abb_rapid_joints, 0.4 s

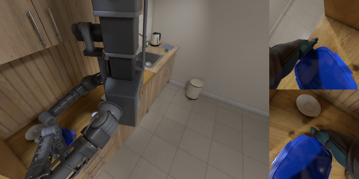R joints 71 -15 -93 51 -117 84 -72, 499 181 974, -35 27 -90, 71 -56 -44, 0, tips 65 95 80, 23 84 104, 5 86 111, -14 82 106. L joints 64 63 -89 119 -111 80 16, 421 255 973, 40 -36 -84, 63 -57 54, 0, tips 64 -96 80, 23 -83 104, 5 -85 111, -13 -81 105. Torso joints 493. Base. Camera -154 534 1857, 14 -74 -66, -98 -18 0
T_ROB_R: MoveAbsJ [70.6,-15.0,-92.9,51.1,-116.6,83.6,-72.4], vmax, fine, tool0;
T_ROB_R: g_MoveTo 0.0;
T_ROB_R: Set_thumb [64.6,95.3,79.9];
T_ROB_R: Set_index [22.8,84.2,104.4];
T_ROB_R: Set_middle [4.6,85.6,110.6];
T_ROB_R: Set_ring [-13.8,81.9,105.7];
T_ROB_L: MoveAbsJ [63.7,63.4,-89.5,118.7,-110.6,80.3,15.8], vmax, fine, tool0;
T_ROB_L: g_MoveTo 0.0;
T_ROB_L: Set_thumb [64.5,-95.7,80.2];
T_ROB_L: Set_index [22.8,-83.4,103.7];
T_ROB_L: Set_middle [4.5,-85.3,111.0];
T_ROB_L: Set_ring [-13.3,-81.5,104.8];
Set_torso [493.2];
Set_base [0.0,0.0,0.0];

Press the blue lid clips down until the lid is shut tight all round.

T_ROB_R: MoveAbsJ [70.3,-14.9,-92.7,51.4,-116.0,83.2,-72.7], vmax, fine, tool0;
T_ROB_R: Set_thumb [64.8,95.2,80.1];
T_ROB_R: Set_index [22.9,76.9,105.1];
T_ROB_R: Set_middle [4.6,82.7,111.7];
T_ROB_R: Set_ring [-13.5,73.4,104.9];
T_ROB_L: MoveAbsJ [63.5,63.3,-89.3,118.9,-111.4,79.1,16.3], vmax, fine, tool0;
T_ROB_L: Set_thumb [64.6,-95.5,80.5];
T_ROB_L: Set_index [22.9,-76.3,106.0];
T_ROB_L: Set_middle [4.3,-83.2,110.9];
T_ROB_L: Set_ring [-13.6,-74.2,107.2];
Set_base [-0.1,-0.1,0.0];
